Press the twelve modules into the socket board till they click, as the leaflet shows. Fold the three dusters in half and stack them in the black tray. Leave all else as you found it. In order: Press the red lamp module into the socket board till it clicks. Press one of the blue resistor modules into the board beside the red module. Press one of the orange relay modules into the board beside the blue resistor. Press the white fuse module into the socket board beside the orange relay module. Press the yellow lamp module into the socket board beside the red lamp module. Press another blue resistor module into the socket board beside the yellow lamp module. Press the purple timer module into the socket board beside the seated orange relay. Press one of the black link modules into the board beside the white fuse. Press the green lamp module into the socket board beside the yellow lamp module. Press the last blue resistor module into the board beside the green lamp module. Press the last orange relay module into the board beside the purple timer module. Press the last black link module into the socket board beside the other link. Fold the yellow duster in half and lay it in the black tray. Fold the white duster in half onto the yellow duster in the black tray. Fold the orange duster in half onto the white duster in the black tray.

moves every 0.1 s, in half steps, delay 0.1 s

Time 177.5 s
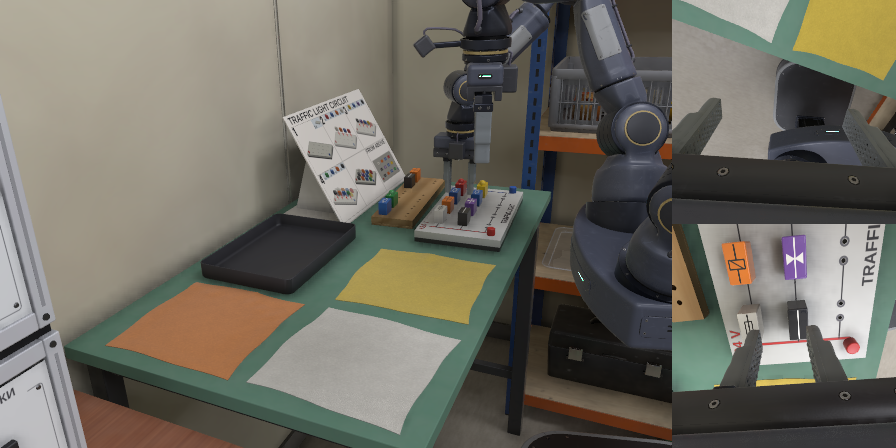C521 R567609583500600500592500460040e625500590 L557558474500600500520500598110e624494435

R446498561
R446498559
R446498559502498500500
R446500557
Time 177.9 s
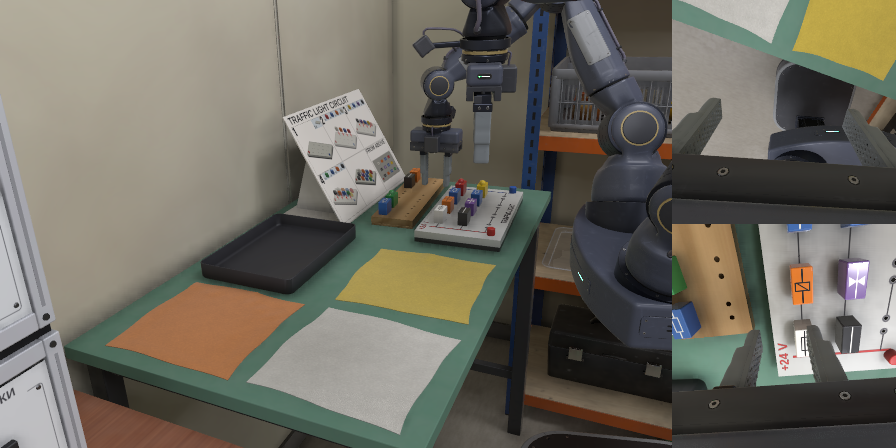C521 R555609596500600500592500460040e617505593 L557558474500600500520500598110e624494435

R448500557e466532523
R448500559
R446500559500498502500
R446506557
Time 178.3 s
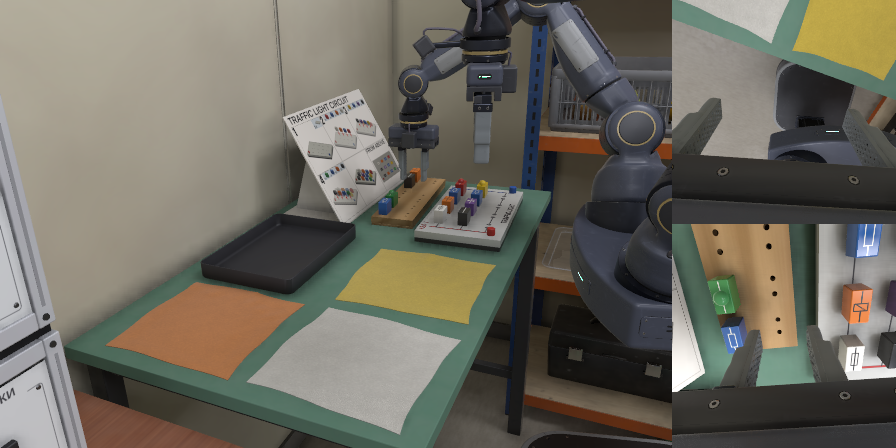C521 R544609608501600500592500461040e610512597 L557558474500600500520500598110e624494434

R452516553
R468538537
R484558516
R496564504
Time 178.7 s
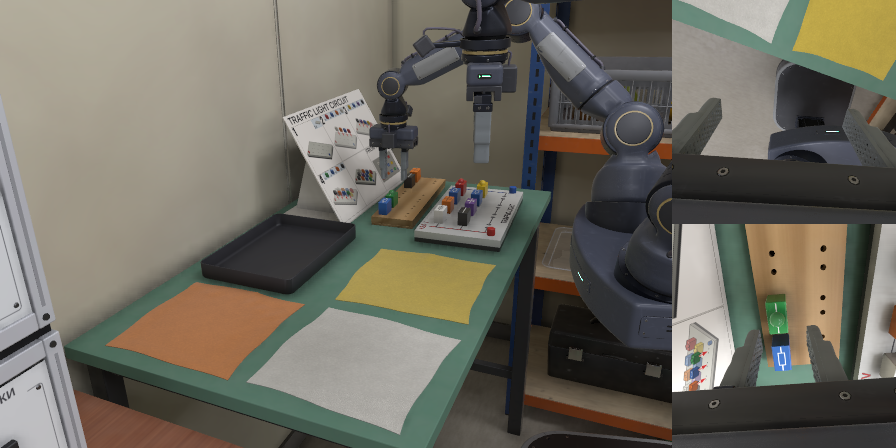C521 R535615618500600500592500461040e602521600 L557558474500600500520500598110e624494434

R500554500
R502542500
R502528500
R502514500
